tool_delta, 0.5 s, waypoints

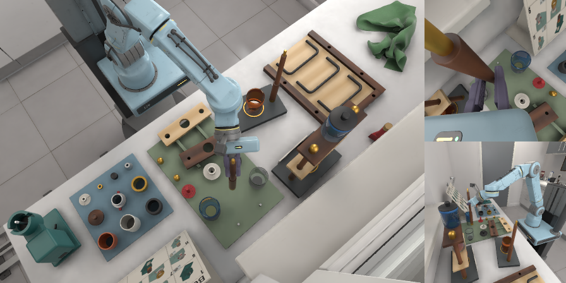R 6 787 211, 5 55 -83, -100 0 -6, 15. Base. Camera 1055, -5 93 35, 100 5 0

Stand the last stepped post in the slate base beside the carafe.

R378482347524500484485
